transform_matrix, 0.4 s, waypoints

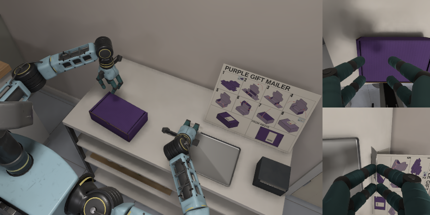R 517 -344 163, 81 0 -58, 58 1 81, 0, tips 19 -6 130, 19 7 130, -19 6 131, -19 -7 131. L 554 69 177, 0 1 -100, -12 -99 0, 36, tips 19 26 131, 19 -26 131, -19 -26 131, -19 26 131. Base. Camera -44 -445 1029, 56 24 -80, 44 -90 3
right matrix: -0.010 0.585 0.811 0.517 1.000 0.014 0.003 -0.344 -0.009 0.811 -0.585 0.163; gripper: 0.000; thumb: 0.019 -0.006 0.130; index: 0.019 0.007 0.130; middle: -0.019 0.006 0.131; ring: -0.019 -0.007 0.131
left matrix: 0.992 -0.125 -0.003 0.554 -0.125 -0.992 0.005 0.069 -0.003 -0.005 -1.000 0.177; gripper: 0.036; thumb: 0.019 0.026 0.131; index: 0.019 -0.026 0.131; middle: -0.019 -0.026 0.131; ring: -0.019 0.026 0.131
base: 0.000 0.000 0.000

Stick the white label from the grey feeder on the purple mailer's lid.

right matrix: 0.002 0.585 0.811 0.527 1.000 0.003 -0.005 -0.225 -0.005 0.811 -0.585 0.158; thumb: 0.019 -0.003 0.129; index: 0.019 0.003 0.129; middle: -0.019 0.001 0.128; ring: -0.019 -0.002 0.128
left matrix: 0.992 -0.125 -0.003 0.554 -0.125 -0.992 0.004 0.069 -0.003 -0.004 -1.000 0.177
